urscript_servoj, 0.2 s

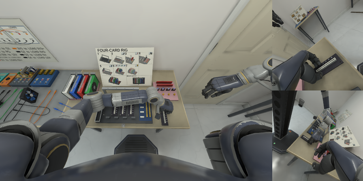R joints 89 76 -75 85 112 -104 -86, 349 -410 207, 0 0 -100, 5 100 0, 23, tips 15 28 124, 24 65 125, 6 66 125, -10 40 66, -21 39 60. L joints -4 49 -82 80 56 -54 -13, 321 -199 25, 0 0 -100, 2 100 0, 23, tips 15 -28 124, 24 -65 125, 6 -66 125, -10 -40 66, -21 -39 60. Torso joints 618. Base. Head 0 57. Camera 103 -3 646, 54 0 -84, 0 -100 0
servoj([1.5517, 1.3255, -1.3039, 1.4760, 1.9599, -1.8136, -1.4988]) # right
rq_move(195) # right
set_thumb([0.015, 0.028, 0.124]) # right
set_index([0.024, 0.065, 0.125]) # right
set_middle([0.006, 0.066, 0.125]) # right
set_ring([-0.010, 0.040, 0.066]) # right
set_little([-0.021, 0.039, 0.060]) # right
servoj([-0.0680, 0.8573, -1.4241, 1.4045, 0.9777, -0.9393, -0.2205]) # left
rq_move(195) # left
set_thumb([0.015, -0.028, 0.124]) # left
set_index([0.024, -0.065, 0.125]) # left
set_middle([0.006, -0.066, 0.125]) # left
set_ring([-0.010, -0.040, 0.066]) # left
set_little([-0.021, -0.039, 0.060]) # left
set_torso([0.618])
set_base([0.000, 0.000, 0.0000])
set_head([-0.0011, 0.9993])

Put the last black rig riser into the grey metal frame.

rq_move(194) # right
set_thumb([0.015, 0.027, 0.124]) # right
set_ring([-0.010, 0.041, 0.066]) # right
servoj([-0.0638, 0.8452, -1.4283, 1.3939, 0.9783, -0.9213, -0.2393]) # left
set_thumb([0.015, -0.027, 0.125]) # left
set_index([0.024, -0.066, 0.125]) # left
set_middle([0.006, -0.065, 0.125]) # left
set_little([-0.021, -0.039, 0.059]) # left
set_head([-0.0030, 0.9984])
